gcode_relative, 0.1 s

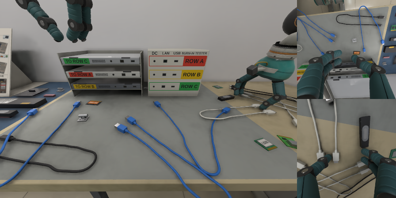R 525 -385 25, 16 -5 -99, 97 21 14, 73, tips 0 -46 146, 12 44 147, -12 44 147. L 414 152 222, 10 -2 -99, 15 99 0, 23, tips 0 21 145, 12 -19 147, -12 -20 147. Base. Head 0 29. Camera 195 0 200, 88 0 -48, 0 -100 0

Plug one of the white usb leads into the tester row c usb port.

T1 G91 G1 X-3.8 Y-1.0 Z-0.2 A0.0 B0.0 C0.0 S73.2
T2 G91 G1 X0.0 Y0.0 Z0.0 A0.0 B0.0 C0.0 S23.0
